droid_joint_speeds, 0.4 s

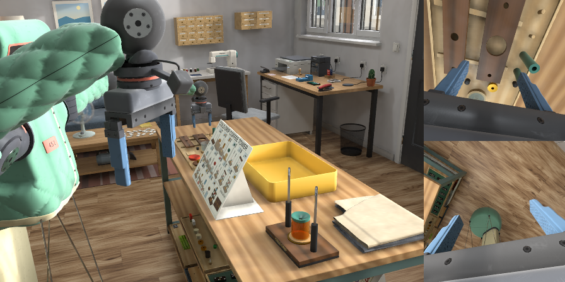R joints 148 81 -119 100 -76 116 -134, 587 -651 521, 0 0 -100, -43 -90 0, 110. L joints 89 90 -98 77 -88 80 -86, 585 931 120, 0 0 -100, 96 29 0, 80. Torso joints 649. Base. Camera 707 -1216 742, -3 95 -32, 100 2 -5

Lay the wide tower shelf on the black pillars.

[0.00, 0.00, 0.00, 0.00, 0.00, 0.00, 0.00, 0.00, -0.16, -0.05, -0.07, -0.05, 0.06, -0.22, 0.00, 0.27, 0.000, 0.000, 0.000, 0.000]
